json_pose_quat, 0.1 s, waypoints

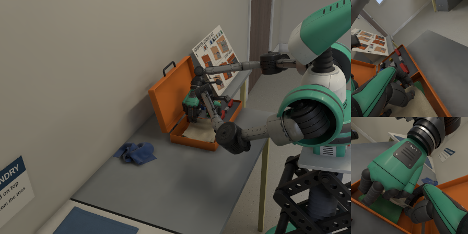R 589 -145 860, 0 8 -100, -1 100 8, 5, tips 16 39 123, 23 59 125, 6 59 124, -10 42 58, -22 40 53. L 488 -148 860, 0 8 -100, 2 100 8, 6, tips 15 -39 123, 23 -60 125, 6 -59 125, -10 -41 59, -22 -40 53. Base. Camera -67 1324 1838, 39 -76 -51, -90 -42 -6
{"right": {"position": [0.589, -0.145, 0.860], "rotation": [0.002, 0.004, -0.999, -0.042], "gripper": 0.005, "thumb": [0.016, 0.039, 0.123], "index": [0.023, 0.059, 0.125], "middle": [0.006, 0.059, 0.124], "ring": [-0.010, 0.042, 0.058], "little": [-0.022, 0.040, 0.053]}, "left": {"position": [0.488, -0.148, 0.860], "rotation": [0.002, -0.008, -0.999, -0.040], "gripper": 0.006, "thumb": [0.015, -0.039, 0.123], "index": [0.023, -0.060, 0.125], "middle": [0.006, -0.059, 0.125], "ring": [-0.010, -0.041, 0.059], "little": [-0.022, -0.040, 0.053]}, "base": [0.000, 0.000, 0.000]}

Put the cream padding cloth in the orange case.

{"right": {"rotation": [0.002, 0.004, -0.999, -0.038], "gripper": 0.029, "thumb": [0.015, 0.023, 0.124], "index": [0.024, 0.069, 0.125], "middle": [0.006, 0.069, 0.125], "ring": [-0.010, 0.041, 0.065], "little": [-0.022, 0.039, 0.057]}, "left": {"position": [0.489, -0.148, 0.861], "rotation": [0.000, -0.008, -0.999, -0.043], "gripper": 0.029, "thumb": [0.015, -0.024, 0.125], "index": [0.024, -0.068, 0.125], "middle": [0.006, -0.069, 0.126], "ring": [-0.010, -0.040, 0.062], "little": [-0.021, -0.039, 0.056]}, "base": [0.000, 0.000, -0.001]}
